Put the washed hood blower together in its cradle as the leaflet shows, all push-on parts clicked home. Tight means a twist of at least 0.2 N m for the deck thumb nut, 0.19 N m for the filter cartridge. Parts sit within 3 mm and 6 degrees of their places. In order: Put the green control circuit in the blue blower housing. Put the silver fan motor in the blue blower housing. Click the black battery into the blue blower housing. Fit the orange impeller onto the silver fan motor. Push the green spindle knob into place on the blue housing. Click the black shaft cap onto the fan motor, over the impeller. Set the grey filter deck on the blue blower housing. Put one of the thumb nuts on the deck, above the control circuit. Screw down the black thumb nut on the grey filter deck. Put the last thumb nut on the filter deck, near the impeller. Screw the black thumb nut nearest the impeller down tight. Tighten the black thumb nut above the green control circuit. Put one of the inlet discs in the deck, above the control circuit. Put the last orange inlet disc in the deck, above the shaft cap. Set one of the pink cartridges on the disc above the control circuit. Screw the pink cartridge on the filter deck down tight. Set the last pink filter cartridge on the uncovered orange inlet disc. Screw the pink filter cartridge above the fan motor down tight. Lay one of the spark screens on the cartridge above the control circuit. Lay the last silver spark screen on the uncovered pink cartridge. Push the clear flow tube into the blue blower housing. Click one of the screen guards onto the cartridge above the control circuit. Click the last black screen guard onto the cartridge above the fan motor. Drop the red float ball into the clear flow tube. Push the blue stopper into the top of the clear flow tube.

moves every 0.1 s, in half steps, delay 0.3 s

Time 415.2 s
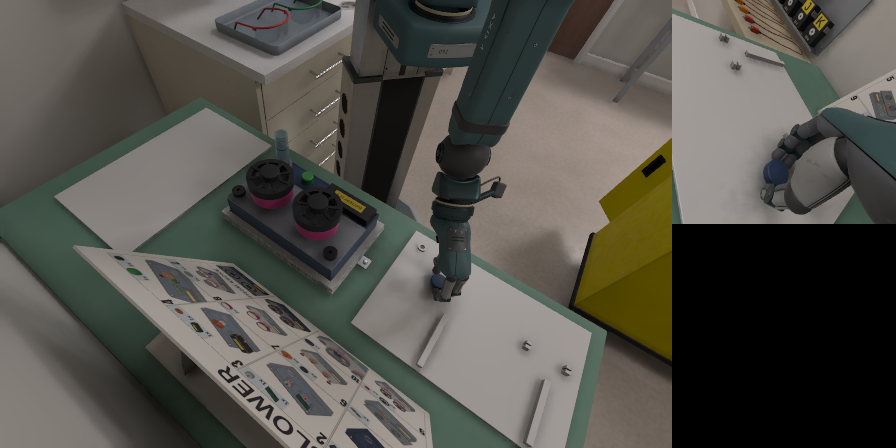C555 R558630313500600500496500400027t515525624i524567626m507568625e557492360

Rt501509498i499495498m500497498
Rt502516497i499494498m500496498
Rt501516496i499493498m499495498
Rm499494498
Ri499491498
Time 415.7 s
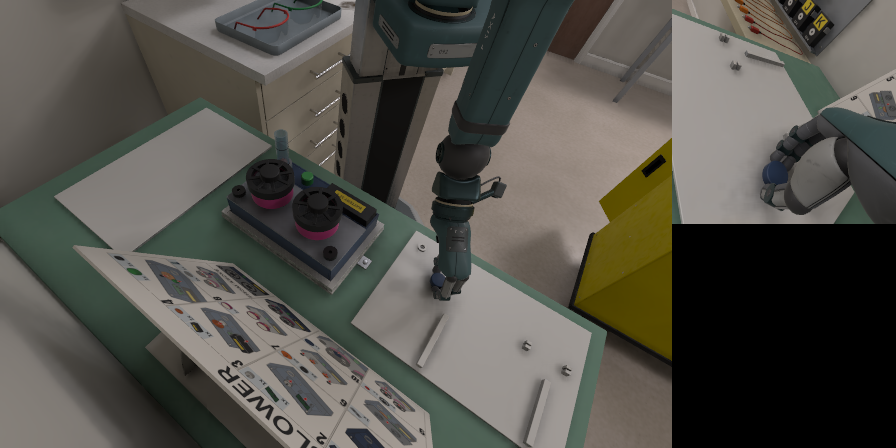C555 R558630313500600500496500400023t515526624i524563625m507564625e557492360

hold
hold
R500484500
R500464500
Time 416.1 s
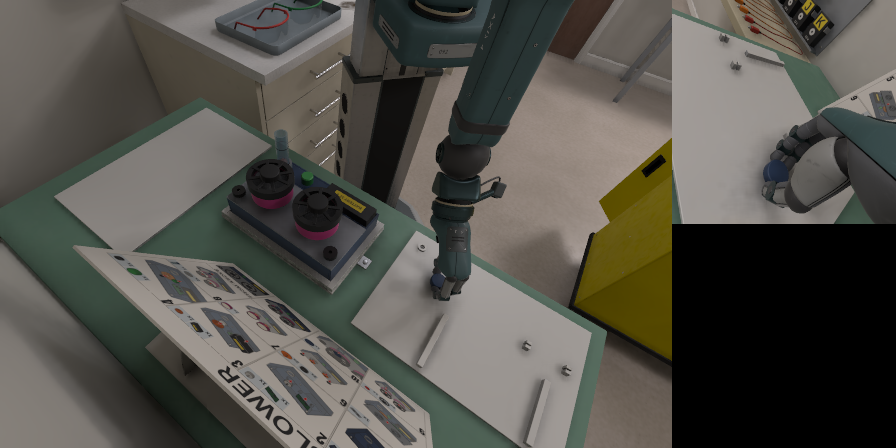C555 R558630313500600500496500400022t515527624i524564626m506565625e557492360

R500440500
R500422502
R498408502
R494402504
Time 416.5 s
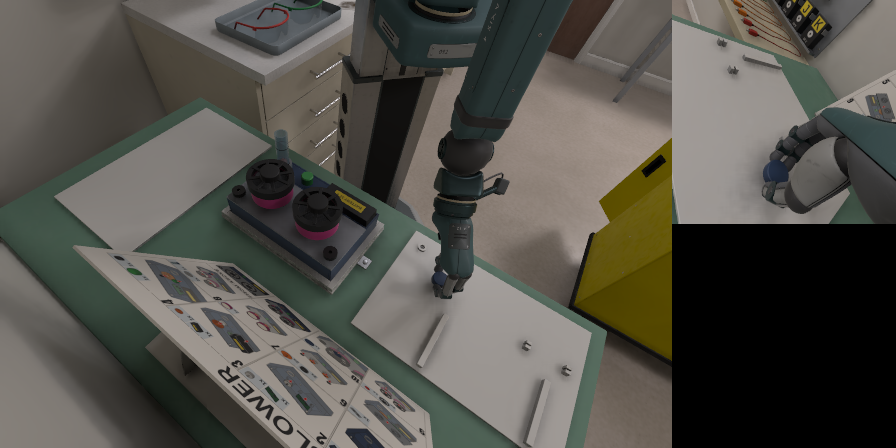C555 R558625312500600499496499400022t515527624i525564626m506564625e557485364

R483402513502504500500
R469408523502508500500
R451424538500514500500
R434444550500518500500
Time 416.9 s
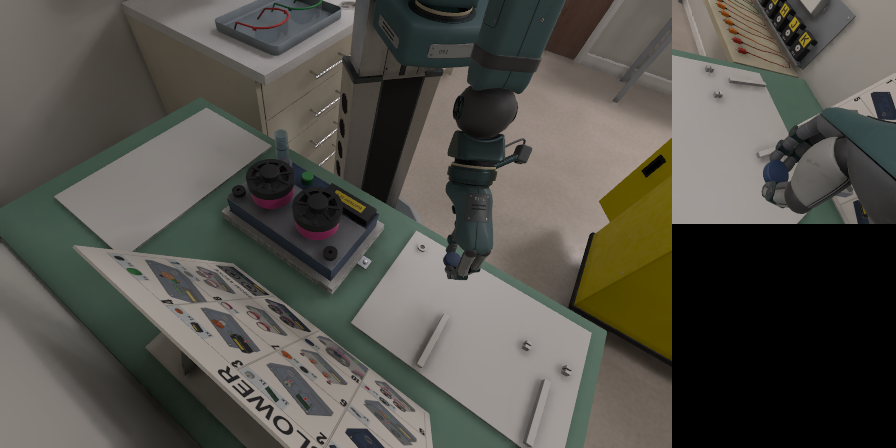C555 R558608313500600499496499400022t515527624i525564626m506564625e557474375

R424468557502520500500
R418486563502524500500
R414498565500526500500
R412500565500526502500
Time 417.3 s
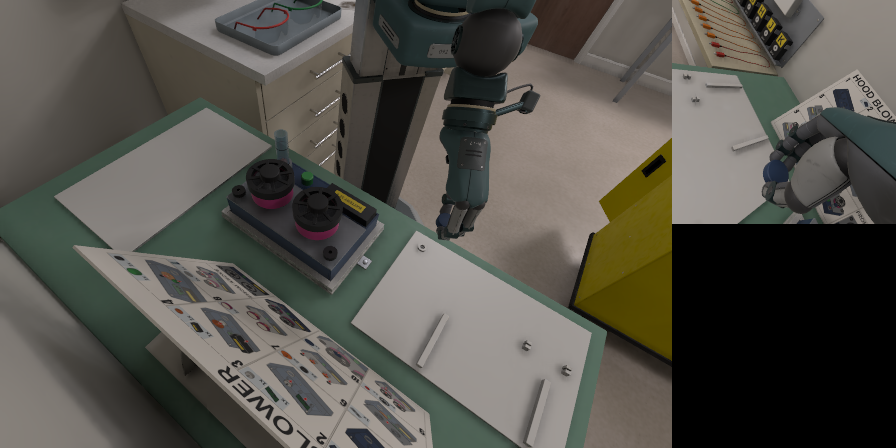C555 R548591321500600499486499401022t515527624i525564626m506564625e554462392

R410500565502528502500
R410502565502528500500
R408502565502530502500
R406502563500530502500
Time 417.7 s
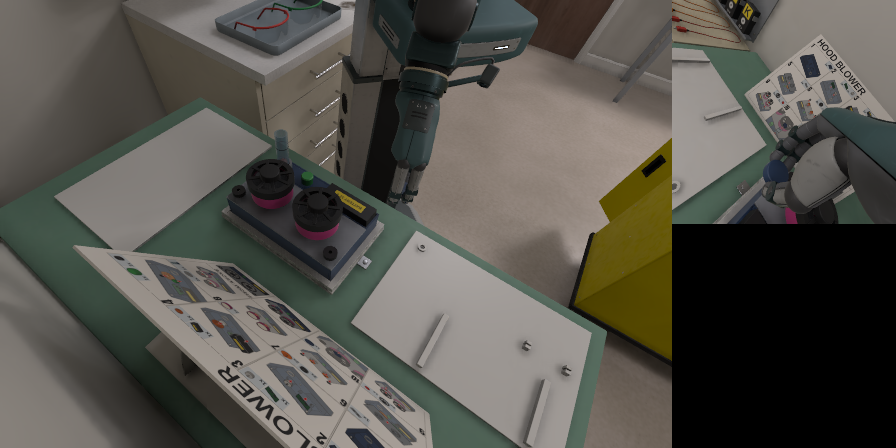C555 R531589334500600499468499405022t515527624i525564626m506564625e549458401

R404502562500532502500
R406502565502532500500
R407502569502532500500
R411500571502530502500t502514497i498491497
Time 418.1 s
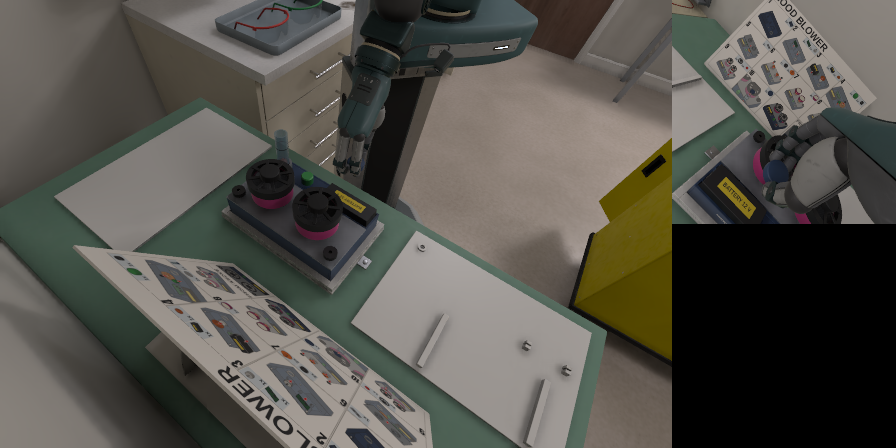C555 R513589347500600499448500414022t515527624i525564626m506564625e544457406

R421500569502528502500
R430502565502526502500
R440502554500522502500
R450502542500516502500
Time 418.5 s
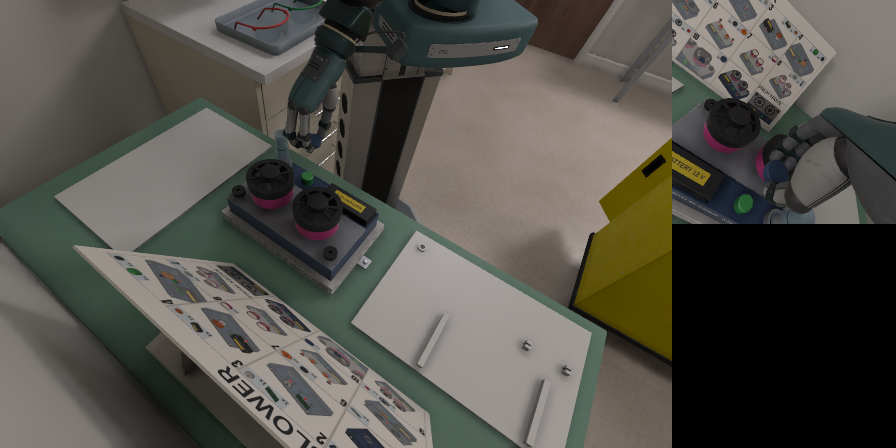C555 R493589362500600500428500430022t515527624i525563626m506564625e537457412

R467510527502510502500
R483518515
R492514506
hold
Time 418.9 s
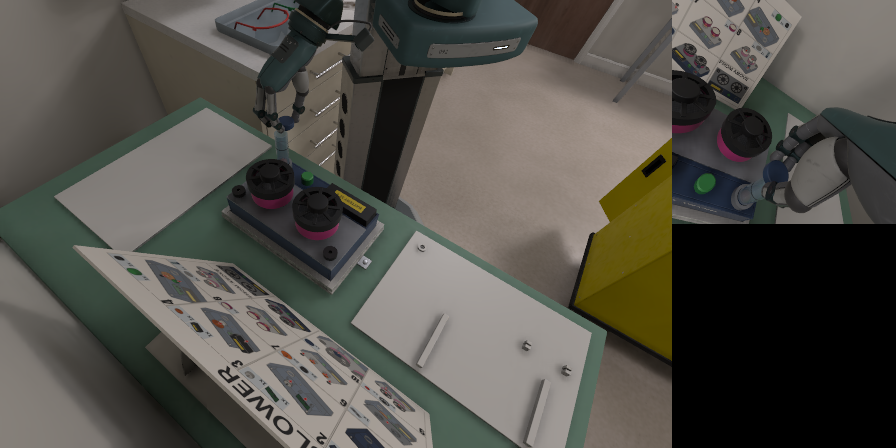C555 R483589371500600500419500441022t514527624i524563626m506564625e534457414

hold
hold
hold
R500500498498502498500
